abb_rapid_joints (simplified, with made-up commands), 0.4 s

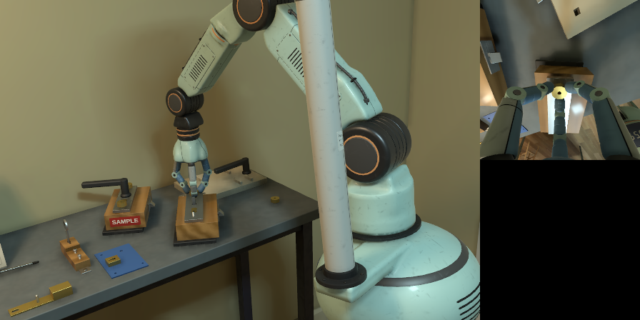R joints -6 31 101 -1 42 166, 494 57 83, 0 0 -100, -93 -36 0, 21, tips 0 -20 146, 16 9 147, -16 9 147. Torso joints 294. Base. Camera -555 888 654, 68 -65 -35, -71 -70 -6
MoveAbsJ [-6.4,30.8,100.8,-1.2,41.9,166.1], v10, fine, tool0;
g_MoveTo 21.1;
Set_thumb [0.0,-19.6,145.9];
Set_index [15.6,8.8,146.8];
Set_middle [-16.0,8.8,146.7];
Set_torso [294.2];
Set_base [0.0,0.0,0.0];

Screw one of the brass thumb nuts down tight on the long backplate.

MoveAbsJ [-6.5,30.4,100.7,-1.2,42.3,127.4], v20, fine, tool0;
g_MoveTo 28.3;
Set_thumb [0.0,-23.1,145.8];
Set_index [18.7,10.1,146.9];
Set_middle [-19.2,10.9,146.8];
Set_base [0.1,0.1,0.0];
